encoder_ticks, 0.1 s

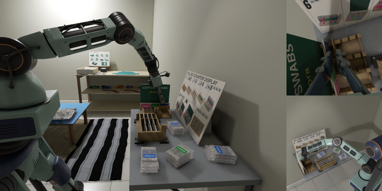R joints -8 68 43 64 -65 53 -103, 686 299 93, 34 -2 -94, -25 -97 -7, 13. Torso joints 404. Base. Camera 260 -550 400, 31 91 -28, 95 -31 3
1961,2822,2538,2777,1304,2656,872,13,404,0,0,2048

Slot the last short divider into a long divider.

1958,2832,2530,2774,1299,2645,878,13,404,0,0,2048
